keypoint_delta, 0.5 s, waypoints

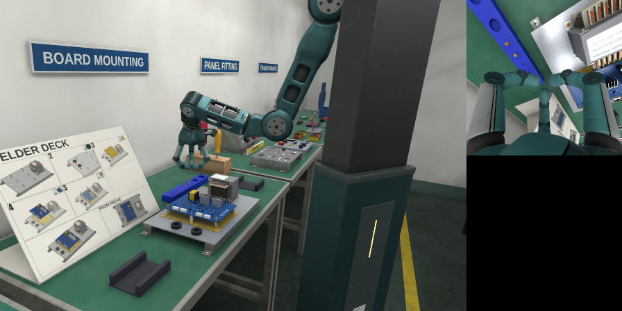R -126 355 1065, 0 100 1, 13 1 -99, 16, tips 0 -17 136, 14 8 137, -14 8 137. Base. Camera 1270, 2 27 96, 100 -6 0

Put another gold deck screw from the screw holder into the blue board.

R472557569500500503498500493t500500500i500500500m500500500
